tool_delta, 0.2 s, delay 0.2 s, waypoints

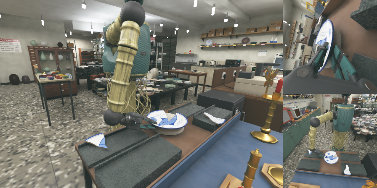R 64 369 671, 85 37 38, -29 92 -25, 20. Base. Camera 1213, 1 28 96, 100 -2 0

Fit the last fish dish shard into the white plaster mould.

R501499476499501500500 B500500500
